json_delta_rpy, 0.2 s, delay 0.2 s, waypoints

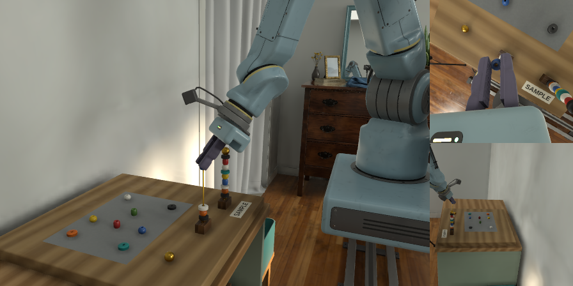R 406 276 929, 47 38 -80, 63 -78 0, 13. Base. Camera 135 881 1144, 36 -89 -26, -92 -38 1

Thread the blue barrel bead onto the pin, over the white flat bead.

{"arm": {"position": {"x": 0.1, "y": -0.3, "z": -2.2}, "rotation": {"roll": -0.2, "pitch": 0.2, "yaw": 0.8}, "grip": 0.14}, "base": {"forward": 0.0, "left": 0.1, "turn_left": 0.0}}
